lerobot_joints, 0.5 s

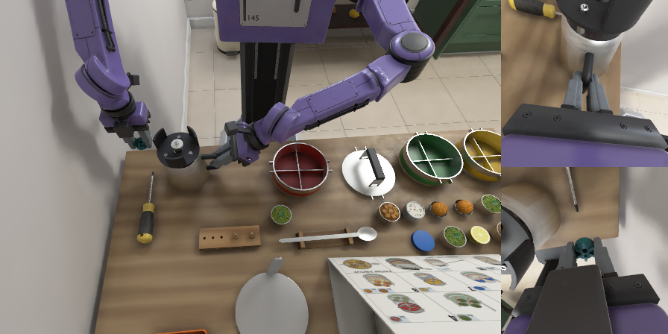R joints 150 27 2 103 -18 -57 19, 495 -349 98, 1 0 -100, 11 -99 0, 31. L joints 84 16 81 84 98 37 -38, 522 -151 61, 9 -76 -64, -99 -12 0, 14. Torso joints 702. Base. Camera 895 -59 674, -50 0 -87, -2 100 1
{"right_j1.pos": 149.9, "right_j2.pos": 27.4, "right_j3.pos": 1.6, "right_j4.pos": 103.1, "right_j5.pos": -17.7, "right_j6.pos": -57.0, "right_j7.pos": 18.8, "right_grip.pos": 33, "left_j1.pos": 84.0, "left_j2.pos": 16.5, "left_j3.pos": 81.0, "left_j4.pos": 83.7, "left_j5.pos": 98.1, "left_j6.pos": 36.8, "left_j7.pos": -38.4, "left_grip.pos": 15, "t1.pos": 702.3, "forward.pos": 0.0, "left.pos": 0.0, "turn_left.pos": 0.0}

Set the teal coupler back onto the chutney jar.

{"right_j1.pos": 150.4, "right_j2.pos": 25.9, "right_j3.pos": 18.8, "right_j4.pos": 95.8, "right_j5.pos": -13.2, "right_j6.pos": -76.5, "right_j7.pos": -1.4, "right_grip.pos": 23, "left_j1.pos": 83.9, "left_j2.pos": 16.5, "left_j3.pos": 81.0, "left_j4.pos": 83.7, "left_j5.pos": 98.1, "left_j6.pos": 36.8, "left_j7.pos": -38.5, "left_grip.pos": 1, "t1.pos": 702.2, "forward.pos": 0.0, "left.pos": 0.0, "turn_left.pos": 0.0}
